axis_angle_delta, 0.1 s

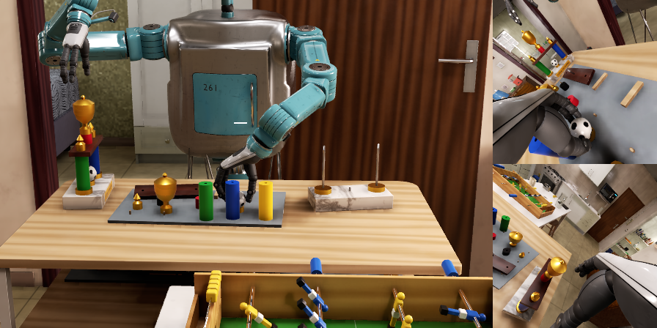R 462 -329 317, 0 0 -100, 100 0 0, 96, tips 15 -12 123, 21 106 124, 4 106 125. L 607 131 47, -1 0 -100, 9 100 0, 38, tips 15 -18 125, 24 -71 126, 6 -71 126. Base. Camera 2275 473 617, -94 -18 -27, -19 98 -1

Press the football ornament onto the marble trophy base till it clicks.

right position: 0.0 0.0 0.0
left position: 0.0 0.0 0.0; gripper: 2.0; thumb: 0.2 -2.4 -0.7; index: -0.2 1.0 -0.3; middle: 0.0 1.0 -0.4
